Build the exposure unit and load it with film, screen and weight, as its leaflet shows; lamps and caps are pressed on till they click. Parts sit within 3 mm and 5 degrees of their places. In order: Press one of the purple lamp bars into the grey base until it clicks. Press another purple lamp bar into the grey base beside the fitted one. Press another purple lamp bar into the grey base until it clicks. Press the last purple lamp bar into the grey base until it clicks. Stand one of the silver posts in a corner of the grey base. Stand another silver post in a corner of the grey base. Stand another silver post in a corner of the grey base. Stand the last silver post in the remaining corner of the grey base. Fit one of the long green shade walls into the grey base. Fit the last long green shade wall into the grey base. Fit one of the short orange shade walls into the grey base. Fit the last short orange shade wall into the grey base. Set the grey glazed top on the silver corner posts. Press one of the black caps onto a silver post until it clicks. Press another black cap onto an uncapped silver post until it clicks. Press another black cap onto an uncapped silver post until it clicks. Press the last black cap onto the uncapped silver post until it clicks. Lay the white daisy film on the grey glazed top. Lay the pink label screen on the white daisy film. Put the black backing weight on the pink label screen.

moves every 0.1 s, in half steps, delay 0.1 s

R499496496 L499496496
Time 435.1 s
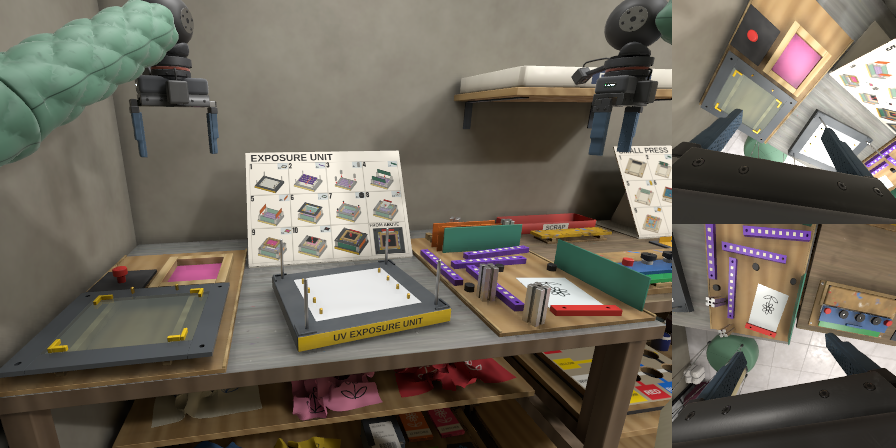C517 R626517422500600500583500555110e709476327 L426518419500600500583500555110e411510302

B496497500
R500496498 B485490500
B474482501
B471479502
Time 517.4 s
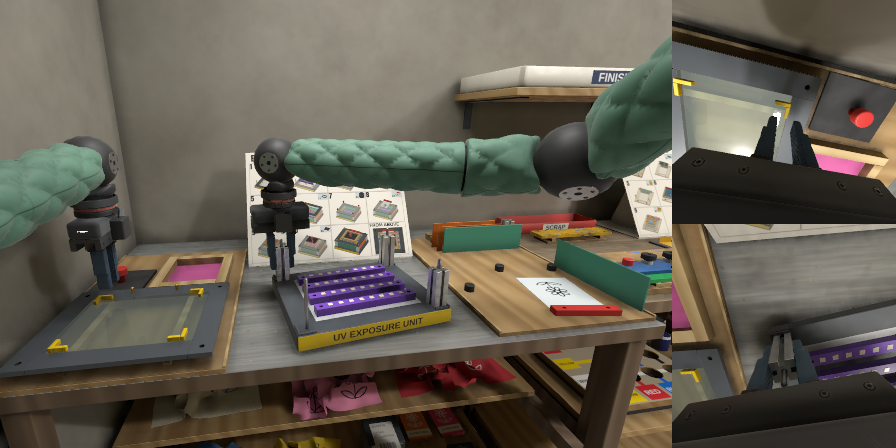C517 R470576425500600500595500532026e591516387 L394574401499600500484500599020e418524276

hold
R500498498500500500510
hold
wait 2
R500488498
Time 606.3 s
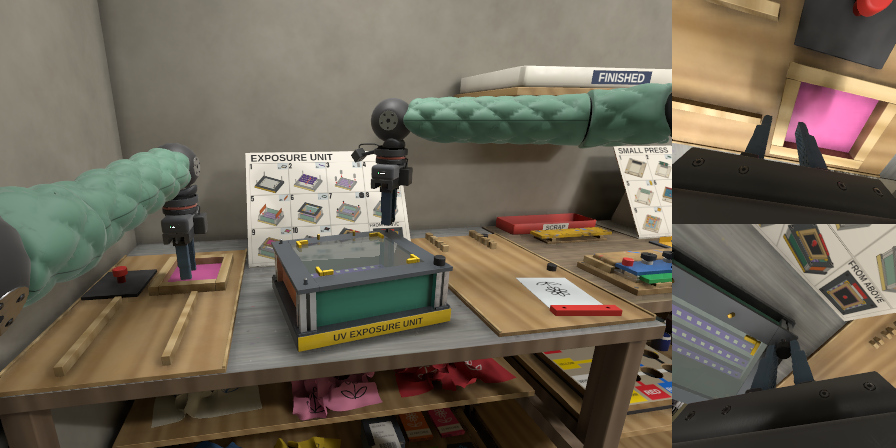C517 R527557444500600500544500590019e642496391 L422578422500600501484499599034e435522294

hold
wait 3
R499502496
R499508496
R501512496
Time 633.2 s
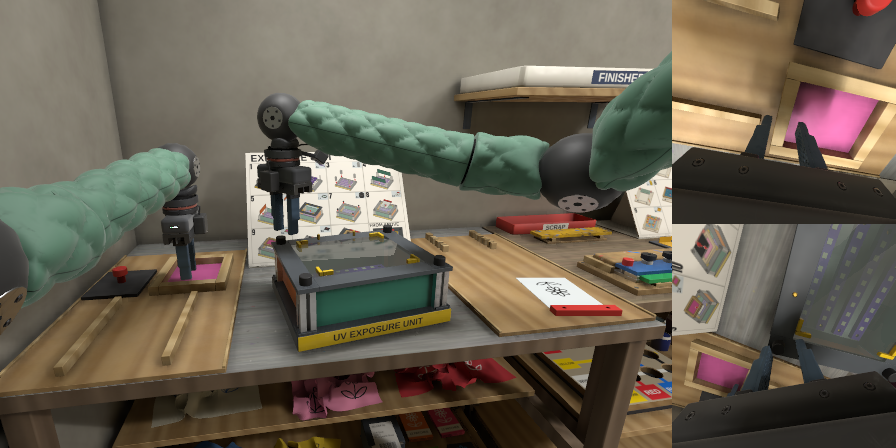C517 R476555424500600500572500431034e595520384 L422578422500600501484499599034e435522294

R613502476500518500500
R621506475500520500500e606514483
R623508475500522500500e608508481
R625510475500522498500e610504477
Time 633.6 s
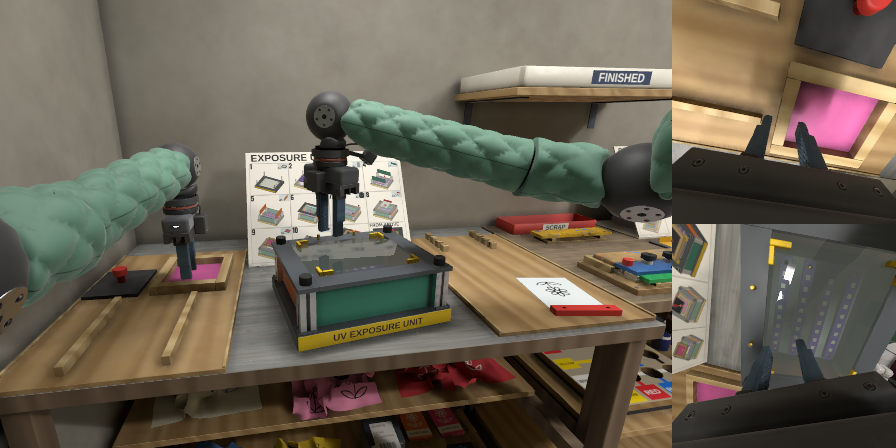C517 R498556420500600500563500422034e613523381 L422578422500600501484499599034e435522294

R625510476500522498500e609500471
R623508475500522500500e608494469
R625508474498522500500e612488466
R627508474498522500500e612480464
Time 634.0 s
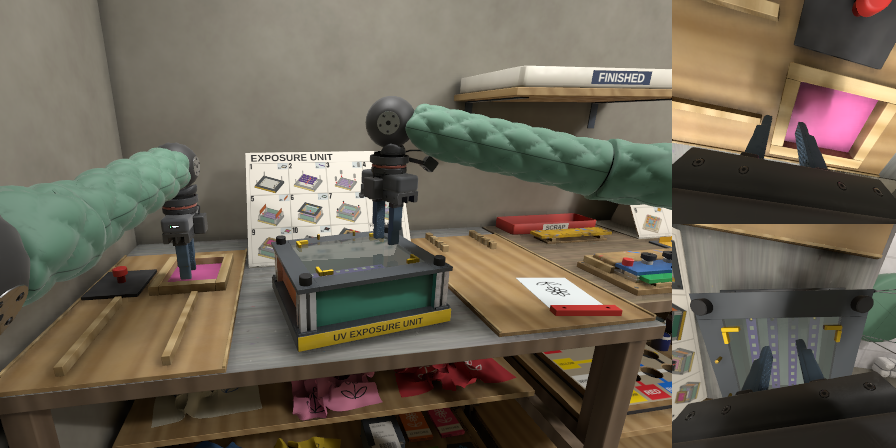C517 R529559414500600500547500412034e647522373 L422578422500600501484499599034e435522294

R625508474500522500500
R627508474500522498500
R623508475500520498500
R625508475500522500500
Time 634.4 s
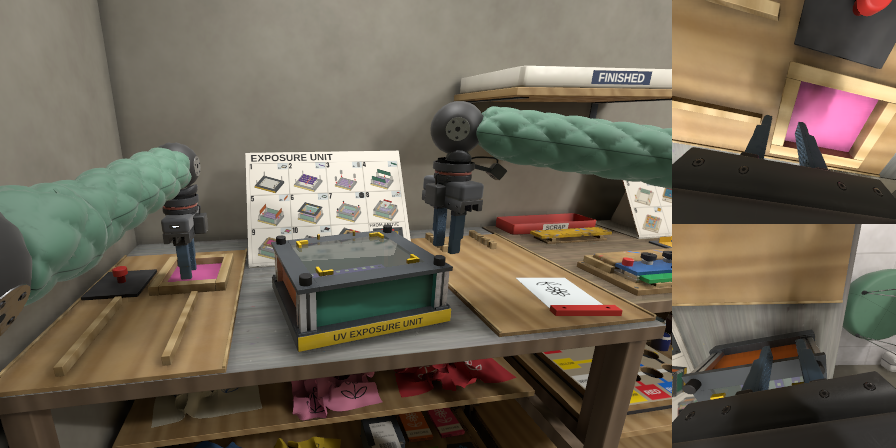C517 R553561410500600501534501406034e667516365 L422578422500600501484499599034e435522294

R625508475500522500500
R625508473498522500500e602408464
R623506475498520500500
R612504478500518498500
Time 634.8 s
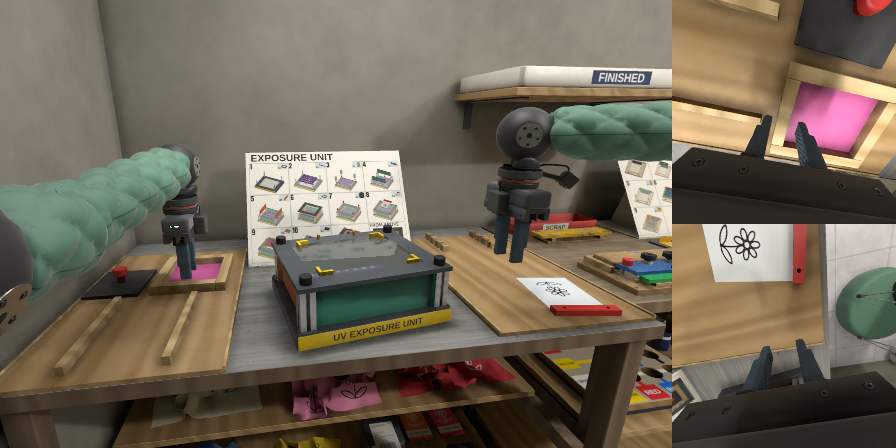C517 R579563405500600500519500402034e692498356 L422578422500600501484499599034e435522294

R602506478500518498500
R594510481500518500500
R589514483500518500500
R579526483500514500500
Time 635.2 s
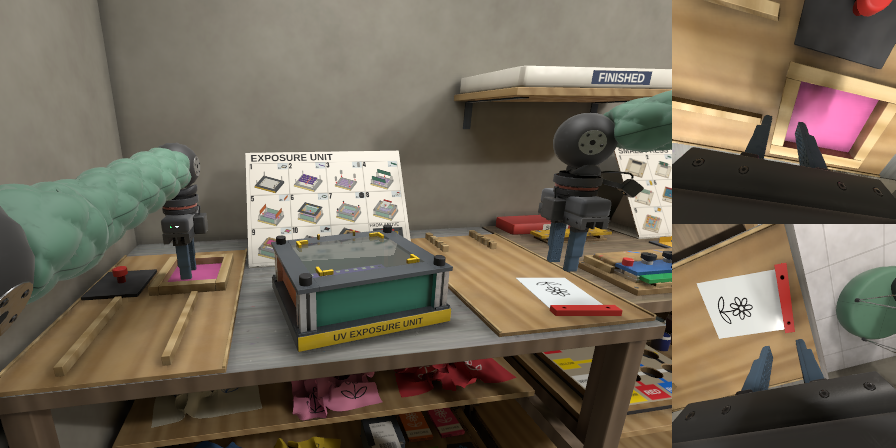C517 R603566400500600500504500400034e709460353 L422578422500600501484499599034e435522295

R561550486500508500500
R536562491500504500500
R517554494
R505536495
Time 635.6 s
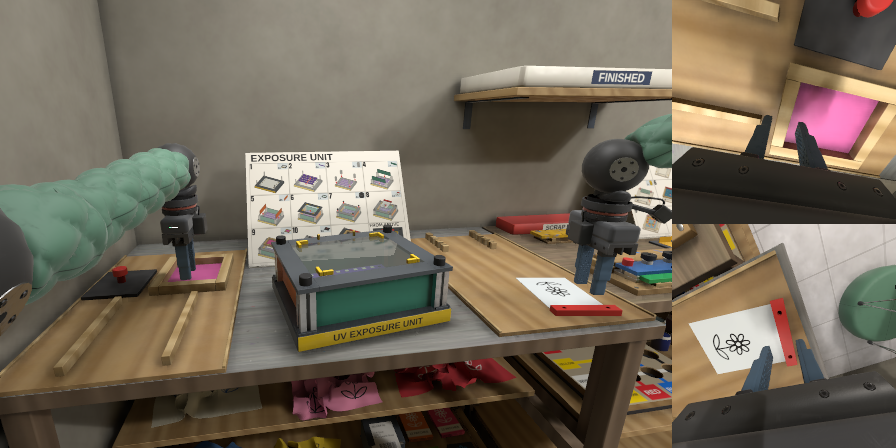C517 R612578399500600500500500400034e710457353 L422578422500600501484499599034e435522295

R501514496
hold
hold
hold
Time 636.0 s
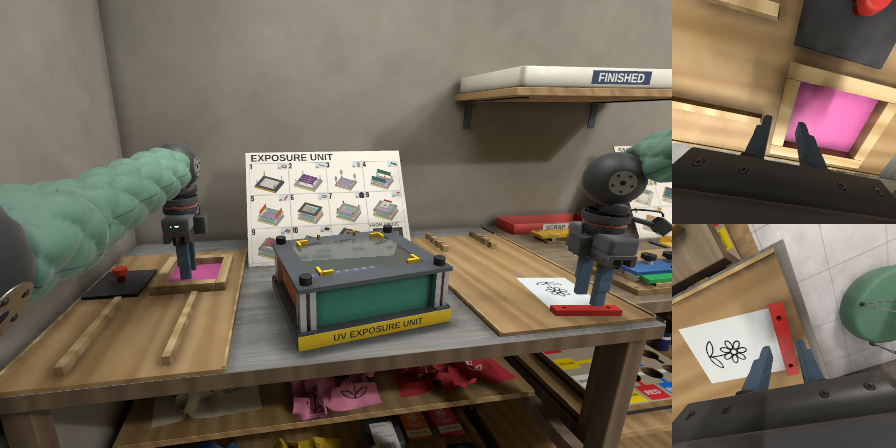C517 R612580399500600500500500400034e710460352 L422578422500600501484499599034e435522294

hold
hold
hold
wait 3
R501508496
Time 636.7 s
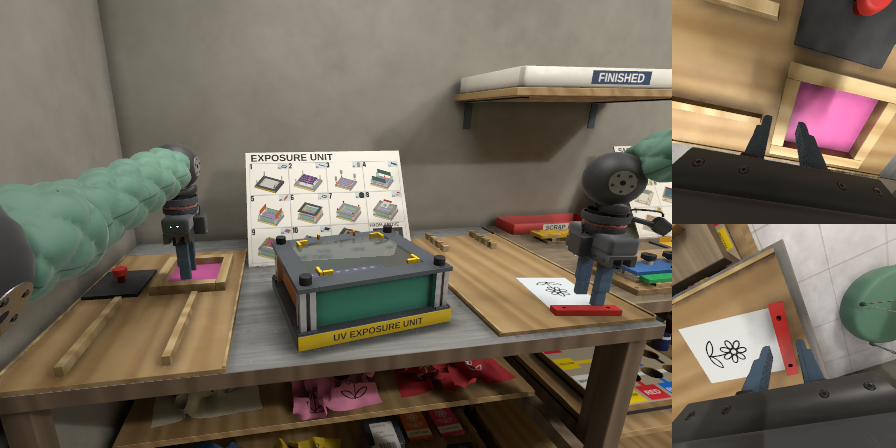C517 R612580399500600500500500400034e710460352 L422578422500600501484499599034e435522295

R501522496
R501528496
R501524496
R500512498
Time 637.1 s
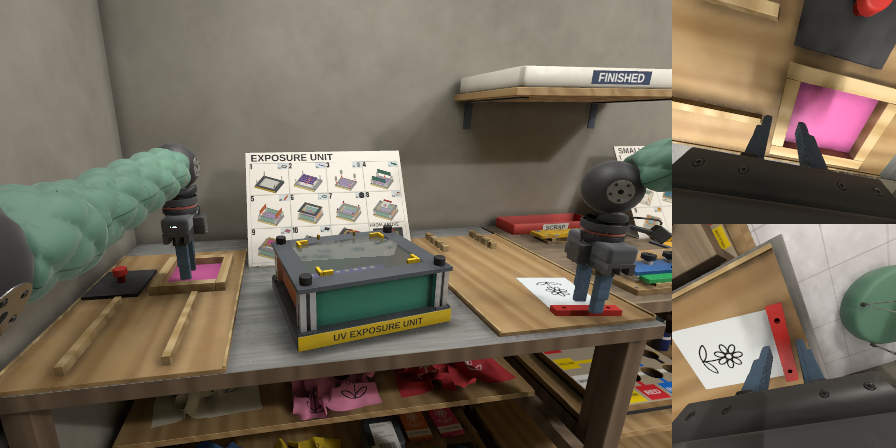C517 R612585398500600500500500400034e710466350 L422578422500600501484499599034e435522295

hold
R500496498
hold
hold
hold
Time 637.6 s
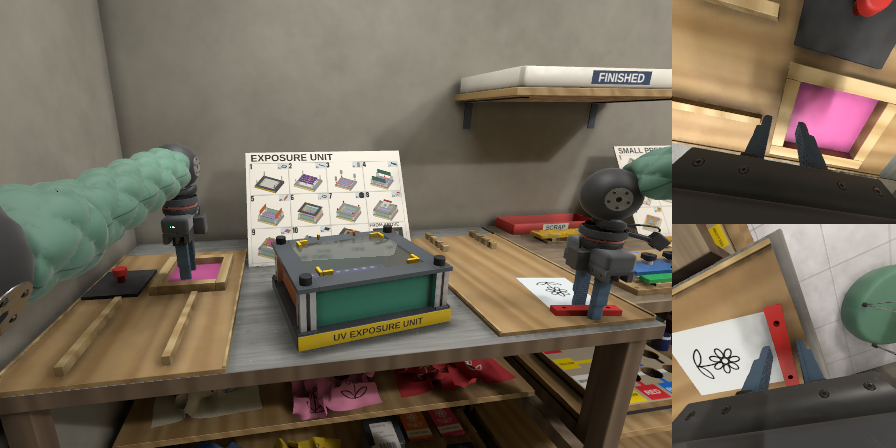C517 R612587398500600500500500400034e710468349 L422578422500600501484499599034e435522295

R500496498500500500466
hold
hold
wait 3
R501486496
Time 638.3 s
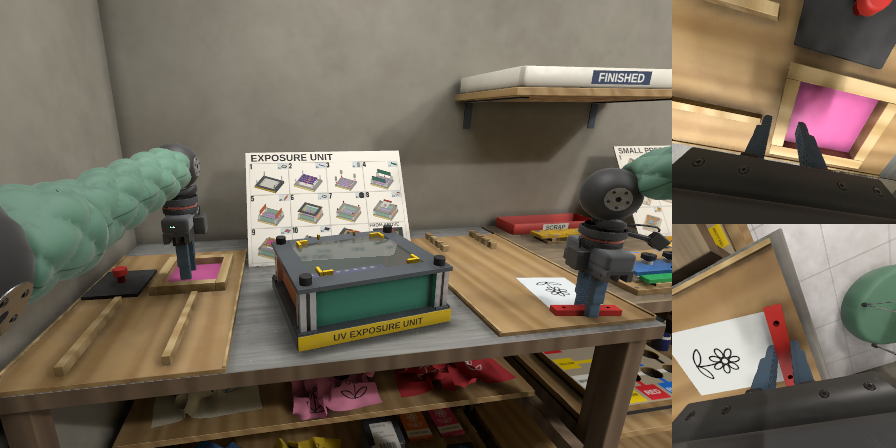C517 R612587398500600500500500400019e710469349 L422578422500600501484499599034e435522295

R503468496
R502444498
R500422498
R496412497
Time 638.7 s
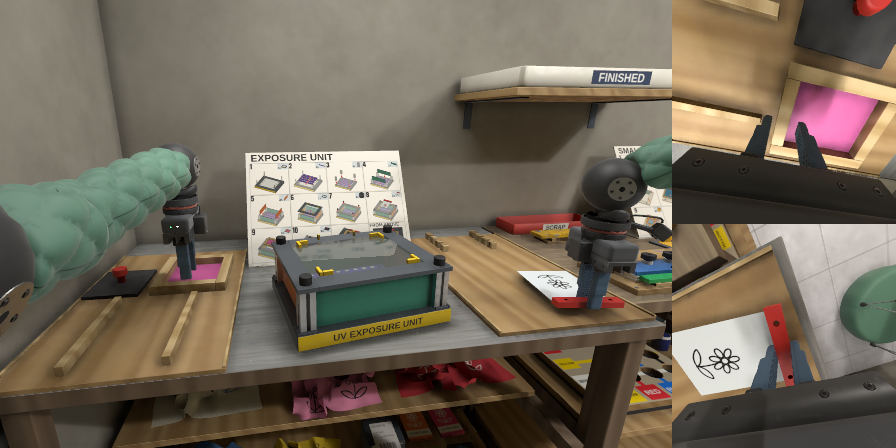C517 R612581398500600500500500400019e710461351 L422578422500600501484499599034e435522295

R490412501
R481428503500494500500
R477450505500482500500
R469472508500466500500
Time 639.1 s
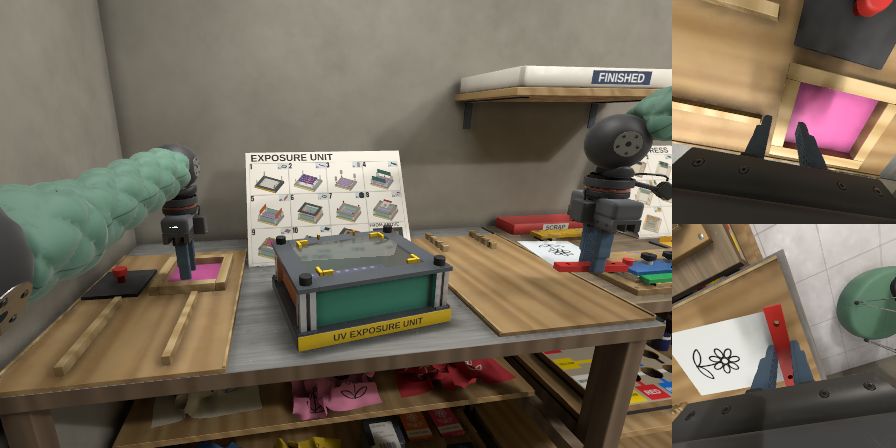C517 R609563399500600500503500400019e708440358 L422578422501600501484499599034e435522295

R454480512500450500500
R443484516500442500500
R433486519502436500500
R424488521502434500500
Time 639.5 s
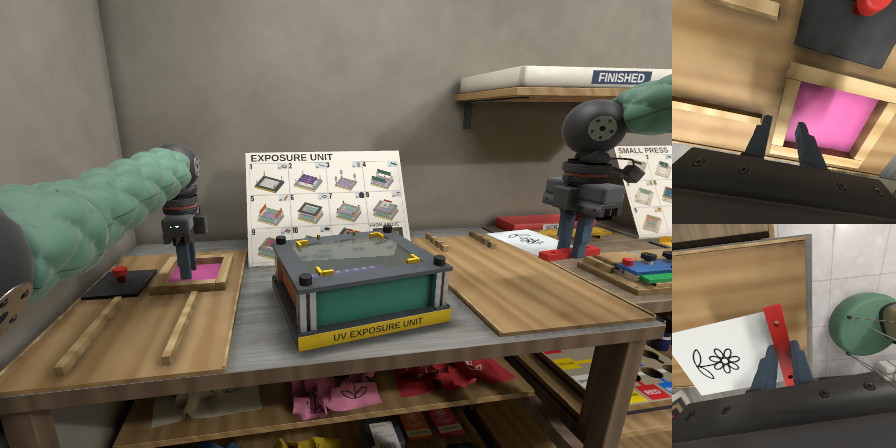C517 R600560402500600500534500406019e709461353 L422578422500600501484499599034e435522295

R418490523500432500500 L498498498500500500500
R414490524500426500500
R409490525502420500500
R409490525502420500500
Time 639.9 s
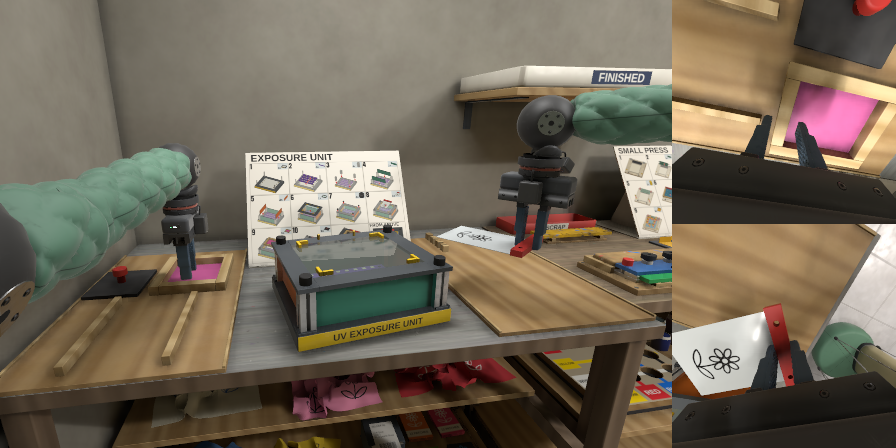C517 R583558407500600499577500436019e698489356 L422578422500600501484499599034e435522295

R409490525500420500500
R411488526500422500500
R411488526502422500500
R412490524502422500500 L499496496
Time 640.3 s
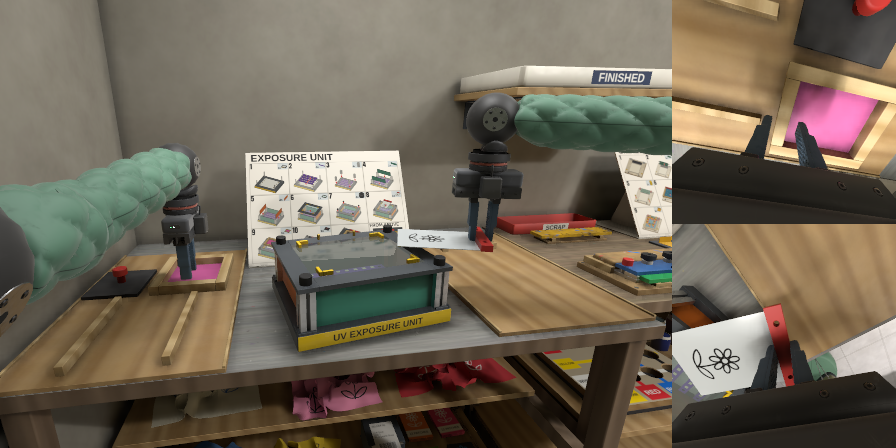C517 R561556415500600500600500497019e676504368 L422578422500600501484499599034e435522295

R409490525500420500500
R411488526500420500500
R411488526500422500500
R411488526502422500500
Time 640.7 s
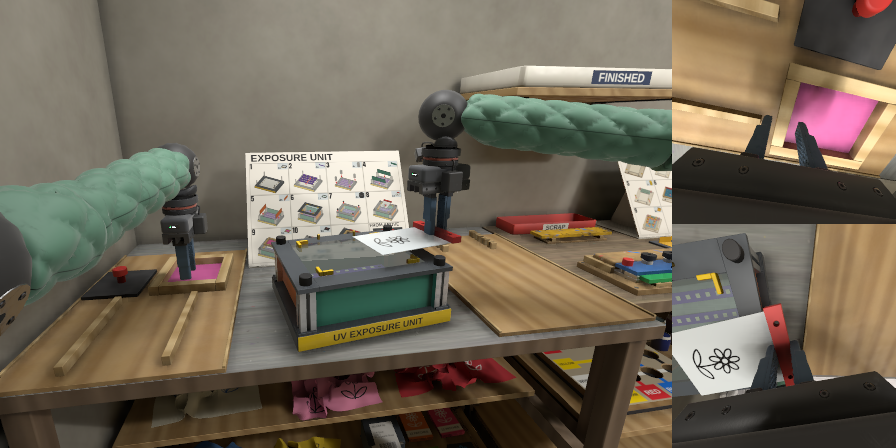C517 R544555420501600500588500548019e661508375 L422578422500600501484499599034e435522294

R407488525502420502500
R411490526500422502500
R409488525500420500500
R409488525502420500500
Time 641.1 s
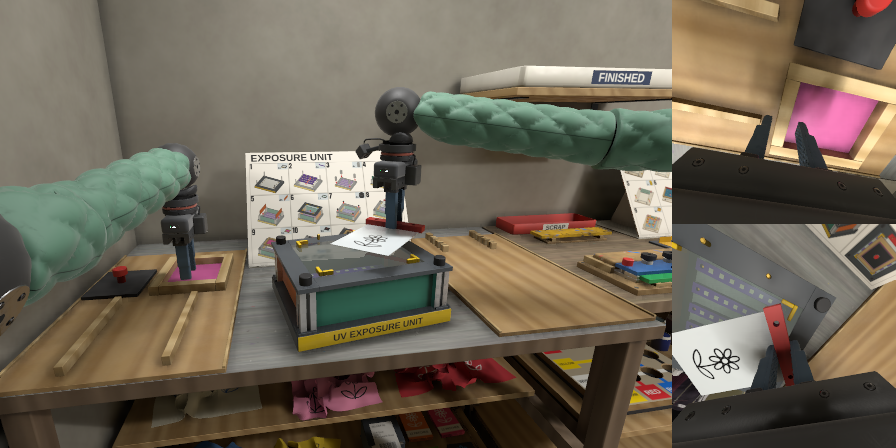C517 R522553427500600499539500592019e638508386 L422578422500600501484499599034e435522294

R412488524502422500500e404482537
R414490524500424500500
R430494520500438500500
R452504511500454500500
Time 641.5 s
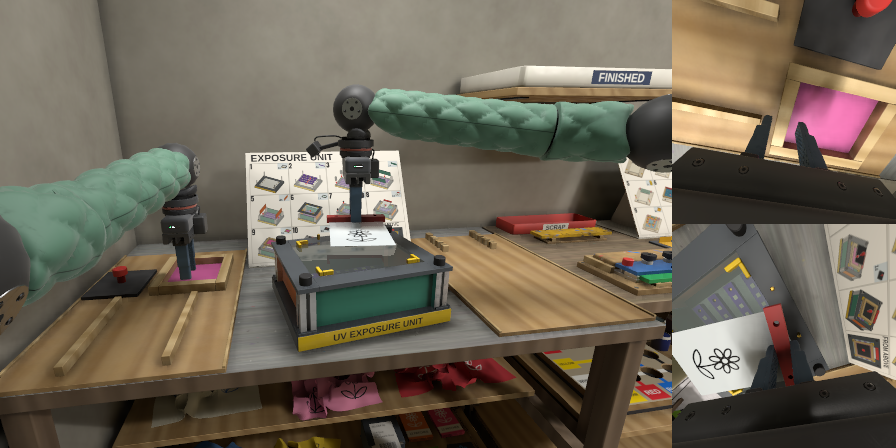C517 R503552433501600500484500599019e621504392 L422578422500600501484499599034e435522294

R475514505502474502500
R490524501
R494520497500498500500
hold
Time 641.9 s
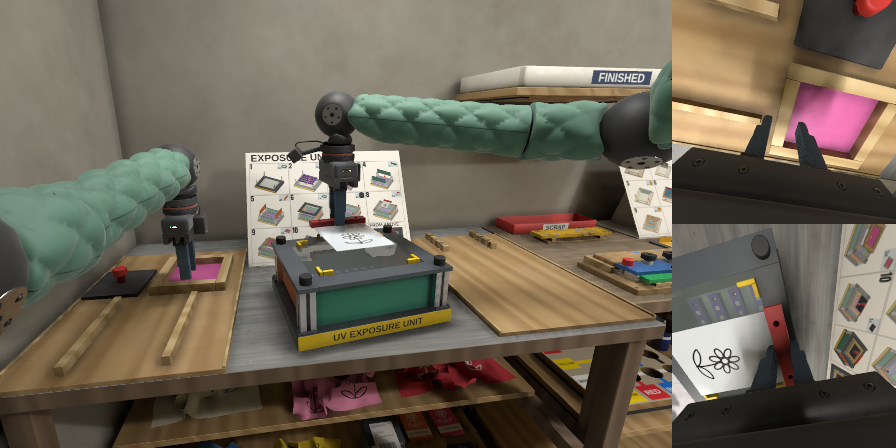C517 R498556434500600500468500595019e618505392 L422578422500600501484499599034e435522294

R498498498
hold
hold
hold
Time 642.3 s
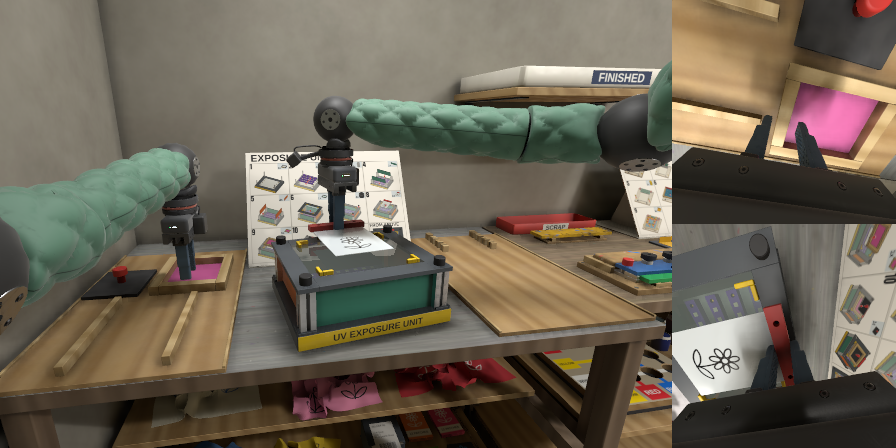C517 R498557434500600500468500595019e617505392 L422578422500600501484499599034e435522294

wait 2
R500502498
R500508498
R501512496
R501514496
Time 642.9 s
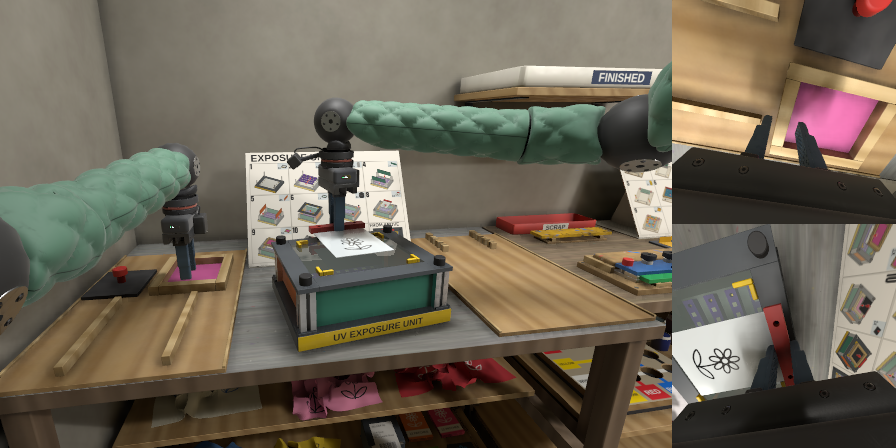C517 R498558434501600500468500595019e618506392 L422578422500600501484499599034e435522294

R499514496
R500514498
R500506498
hold
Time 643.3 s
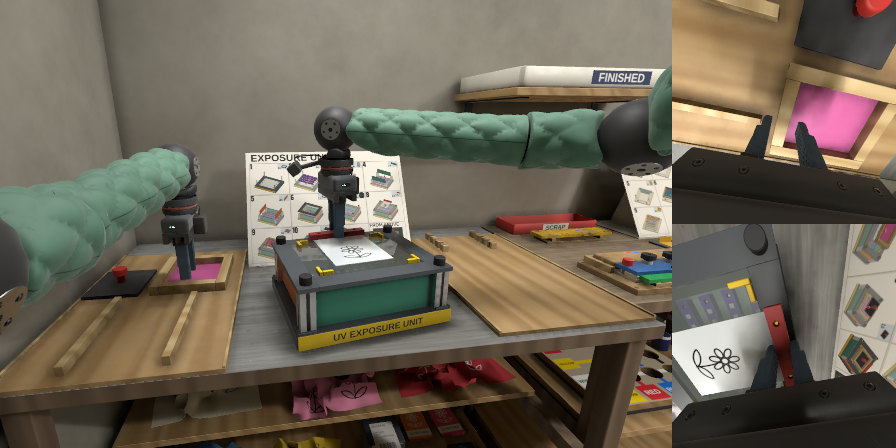C517 R498562434501600500468500595019e617507391 L422578422500600501484499599034e435522294

hold
L498512498
L496528497
L497536495
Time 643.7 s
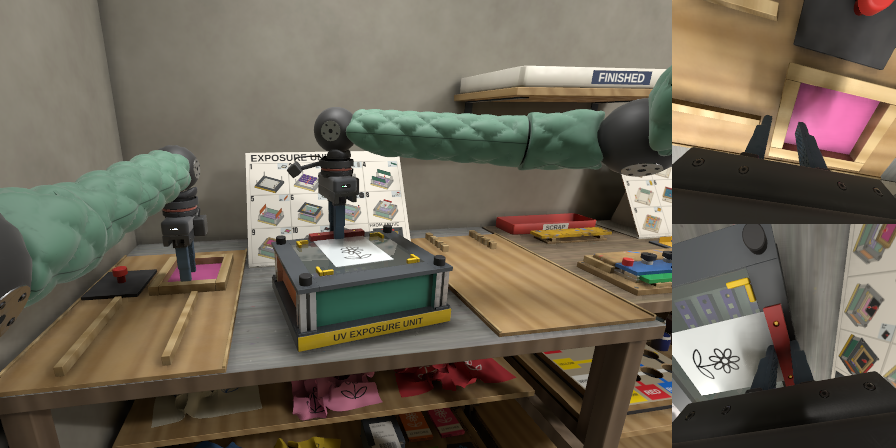C517 R498562434500600500468500595019e617507391 L422580422500600501484499599034e435522294

L499530496500500502500
L501518496
L502504498500500500500
hold
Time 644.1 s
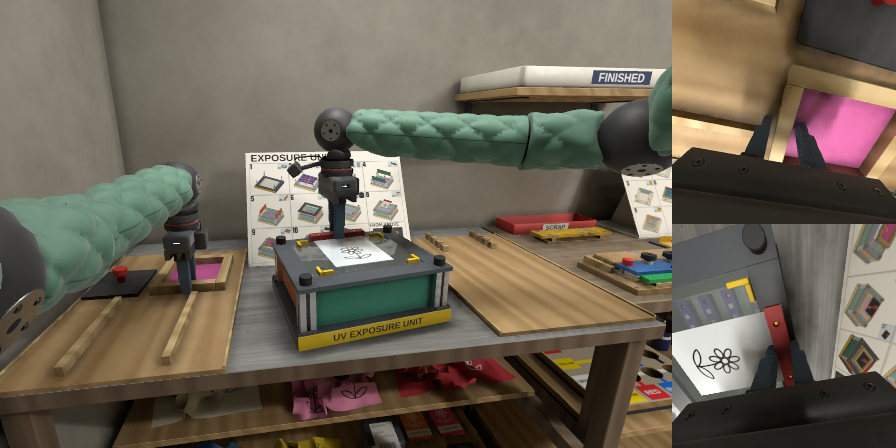C517 R498562434500600500468500595019e617507391 L421586422499600500484500599034e437523295

hold
hold
R500498498500500500510 L499496496500500500466
hold
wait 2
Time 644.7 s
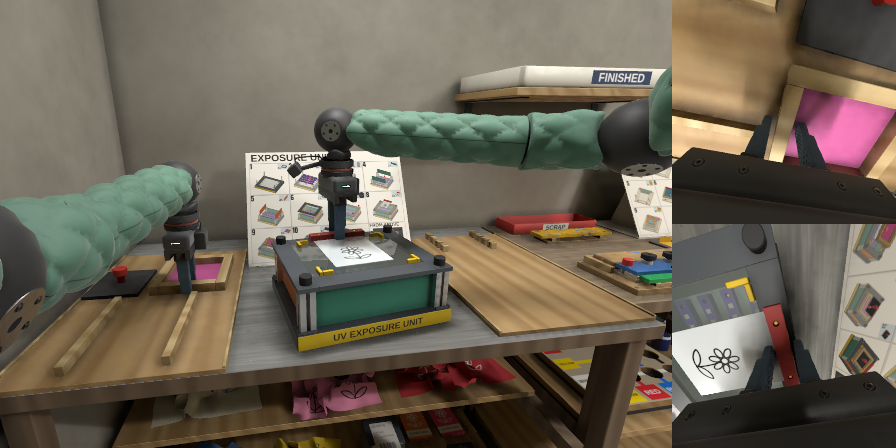C517 R498562434500600500468500595029e617507391 L421586422500600500484500599030e437523295

hold
hold
R501488496 L501488496
R501474496 L501472496
R514458498500500500540 L500448498
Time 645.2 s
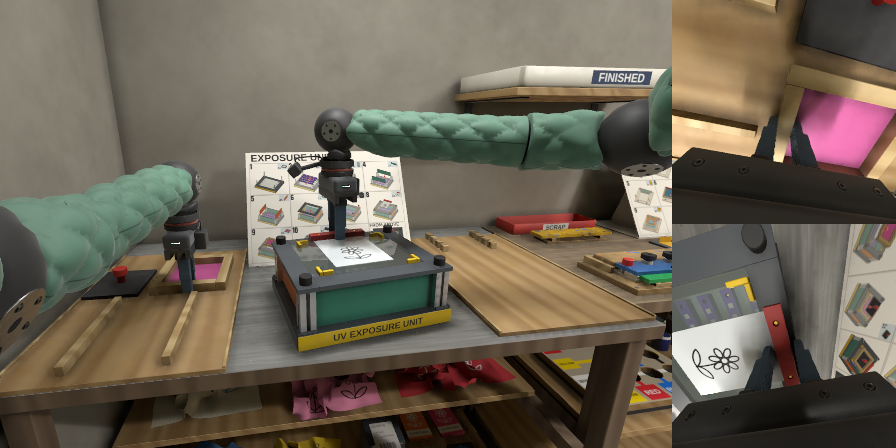C517 R498561434501600500468500595029e618507392 L421585422500600500484500599019e437523295

R537450497500500500540 L500424498
R569450498500500500540 L503412496
R599458498500500500540 L509412495e490472517
R619462499500500500540 L519420493500506500500e492476517
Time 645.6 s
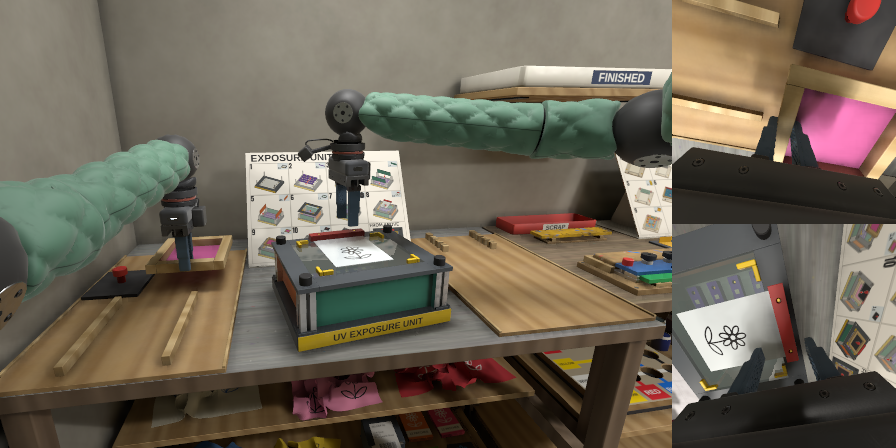C517 R509552434500600500468500595078e632502391 L422570421500600500484500599019e433521294

R621464499500500500524 L530440490500516500500e498484514
R626464498 L551458485500532498500e501494506
R622464497 L578466477500552498500
R623464500 L601468470500566500500
